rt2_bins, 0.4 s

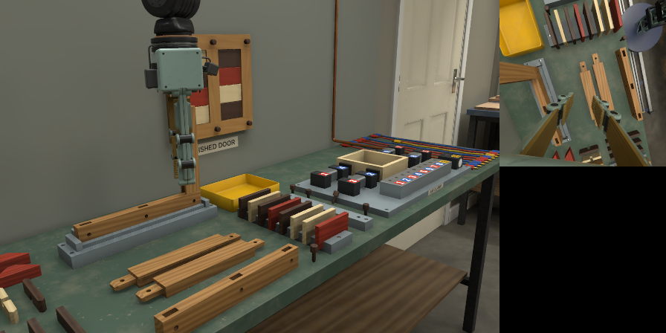R 788 341 171, -4 3 -100, -91 41 5, 49. Base. Camera 87 803 412, 71 -65 -28, -69 -73 -3

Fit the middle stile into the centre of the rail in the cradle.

0 119 141 108 85 144 159 183 128 128 128
